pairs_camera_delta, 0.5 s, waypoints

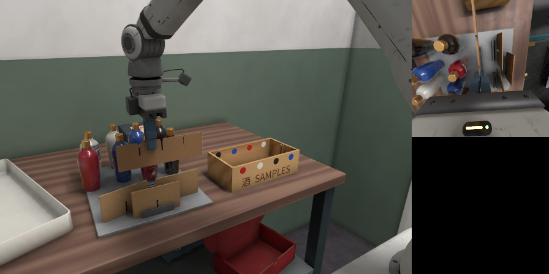R -127 16 662, 1 94 34, 46 30 -84, 2. Base. Camera 363, 0 -94 -33

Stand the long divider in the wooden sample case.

position x=+193 y=-42 z=+59 rotation rx=+1.5 ry=-1.2 rz=-3.3 grip=-2 | base forward=+0 left=+0 turn_left=+0.0
